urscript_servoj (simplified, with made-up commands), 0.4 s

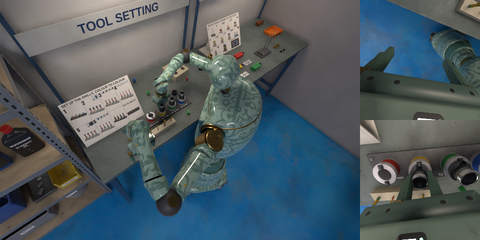R joints 94 21 -92 106 -127 106 -106, 425 -43 99, 0 0 -100, -39 -92 0, 32. L joints 122 79 -94 126 154 -131 71, 353 354 242, -1 0 -100, -42 -91 0, 110. Torso joints 321. Base. Camera 120 653 1069, 13 -54 -83, -94 -33 7
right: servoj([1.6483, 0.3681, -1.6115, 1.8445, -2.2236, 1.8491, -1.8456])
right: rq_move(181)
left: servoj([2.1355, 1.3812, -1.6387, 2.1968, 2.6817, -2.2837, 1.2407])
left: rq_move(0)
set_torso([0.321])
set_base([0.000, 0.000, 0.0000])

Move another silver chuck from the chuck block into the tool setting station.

right: servoj([1.6473, 0.3684, -1.6122, 1.8448, -2.2231, 1.8477, -1.8455])
right: rq_move(149)
left: servoj([2.1365, 1.3816, -1.6385, 2.1969, 2.6826, -2.2846, 1.2411])
set_base([0.000, 0.000, -0.0001])
